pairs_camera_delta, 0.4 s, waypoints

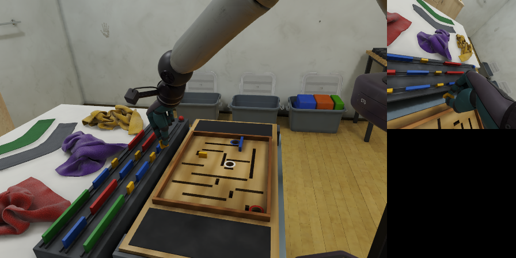R -84 30 729, 15 90 41, -57 -26 78, 0, tips 15 37 124, 16 56 126, 7 44 68, -10 41 60, -21 41 54. Base. Camera 481, -6 -89 -45

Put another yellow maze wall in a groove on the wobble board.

position x=+110 y=+8 z=-30 rotation rx=+2.4 ry=+30.0 rz=+9.4 thumb thumb_x=+1 thumb_y=+7 thumb_z=-2 index index_x=+1 index_y=-5 index_z=-1 ring ring_x=+0 ring_y=+0 ring_z=+0 little little_x=+1 little_y=-1 little_z=+1 | base forward=+0 left=-1 turn_left=+0.0
